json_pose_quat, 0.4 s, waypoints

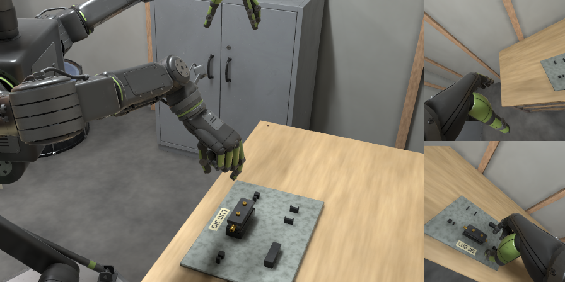R 501 -198 153, 0 0 -100, 93 -37 0, 26, tips 15 18 124, 15 75 125, 7 44 75, -10 40 66, -21 39 59. L 517 167 344, 0 0 -100, -100 0 0, 96, tips 15 12 123, 21 -106 124, 4 -106 125, -13 -107 122, -28 -104 102. Camera 507 -1070 737, -2 86 -51, 100 3 1
{"right": {"position": [0.501, -0.198, 0.153], "rotation": [0.001, -0.829, -0.560, 0.002], "gripper": 0.026, "thumb": [0.015, 0.018, 0.124], "index": [0.015, 0.075, 0.125], "middle": [0.007, 0.044, 0.075], "ring": [-0.010, 0.040, 0.066], "little": [-0.021, 0.039, 0.059]}, "left": {"position": [0.517, 0.167, 0.344], "rotation": [0.000, 0.707, -0.707, -0.001], "gripper": 0.096, "thumb": [0.015, 0.012, 0.123], "index": [0.021, -0.106, 0.124], "middle": [0.004, -0.106, 0.125], "ring": [-0.013, -0.107, 0.122], "little": [-0.028, -0.104, 0.102]}}

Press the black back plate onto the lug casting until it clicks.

{"done": true}
